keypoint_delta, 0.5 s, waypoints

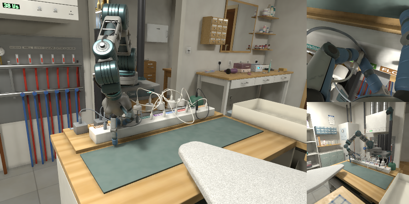R -118 319 794, 10 85 52, -98 0 18, 6, tips 0 -11 155, 98 0 156, 0 14 157, -98 0 155. Base. Camera 1180, 1 28 96, 100 -4 0

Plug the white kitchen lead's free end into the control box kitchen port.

R500500500521499496480500504t500489502i525500483m500509501r474500483 B500500500
